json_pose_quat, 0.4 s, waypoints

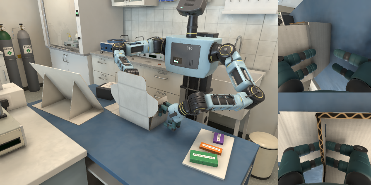R 485 -121 887, 11 0 -99, -1 100 -1, 0, tips 19 -7 109, 19 7 109, -19 6 106, -19 -7 106. L 483 116 931, -1 -76 -65, 1 65 -76, 34, tips 19 25 110, 19 -25 109, -19 -24 109, -19 25 109. Base. Camera 1176 582 1407, -69 -62 -38, -67 74 1
{"right": {"position": [0.485, -0.121, 0.887], "rotation": [0.053, -0.008, 0.999, -0.003], "gripper": 0.000, "thumb": [0.019, -0.007, 0.109], "index": [0.019, 0.007, 0.109], "middle": [-0.019, 0.006, 0.106], "ring": [-0.019, -0.007, 0.106]}, "left": {"position": [0.483, 0.116, 0.931], "rotation": [0.002, -0.009, -0.909, 0.416], "gripper": 0.034, "thumb": [0.019, 0.025, 0.110], "index": [0.019, -0.025, 0.109], "middle": [-0.019, -0.024, 0.109], "ring": [-0.019, 0.025, 0.109]}, "base": [0.000, 0.000, 0.000]}

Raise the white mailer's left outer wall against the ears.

{"right": {"position": [0.485, -0.111, 0.887], "rotation": [0.055, -0.008, 0.998, -0.002], "thumb": [0.019, -0.001, 0.106], "index": [0.019, -0.002, 0.104], "middle": [-0.019, -0.004, 0.097], "ring": [-0.019, 0.004, 0.095]}, "left": {"position": [0.481, 0.068, 0.939], "rotation": [0.003, -0.008, -0.919, 0.394], "gripper": 0.033, "thumb": [0.019, 0.024, 0.109], "index": [0.019, -0.025, 0.110], "ring": [-0.019, 0.024, 0.109]}, "base": [0.000, 0.000, 0.001]}
